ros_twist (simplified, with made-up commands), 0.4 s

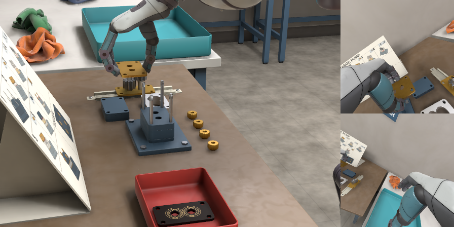R 545 -429 444, 0 0 -100, 100 0 0, 119, tips 21 -14 152, 30 130 154, 6 130 155. L 760 72 147, 3 0 -100, -99 -13 -3, 54, tips 21 -19 153, 34 -94 154, 9 -94 154. Camera 837 1342 585, -12 -91 -40, -99 13 1

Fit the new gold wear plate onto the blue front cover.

right_twist: {linear: {x: 0.000, y: 0.000, z: 0.000}, angular: {x: 0.00, y: 0.00, z: 0.00}}
right_gripper: {position: 0.119}
right_thumb: {thumb_x: 0.000, thumb_y: 0.000, thumb_z: 0.000}
right_index: {index_x: 0.000, index_y: 0.000, index_z: 0.000}
right_middle: {middle_x: 0.000, middle_y: 0.000, middle_z: 0.000}
left_twist: {linear: {x: -0.088, y: 0.143, z: 0.007}, angular: {x: 0.00, y: 0.00, z: 0.00}}
left_gripper: {position: 0.039}
left_thumb: {thumb_x: 0.000, thumb_y: 0.000, thumb_z: 0.000}
left_index: {index_x: 0.000, index_y: 0.000, index_z: 0.000}
left_middle: {middle_x: 0.000, middle_y: 0.000, middle_z: 0.000}
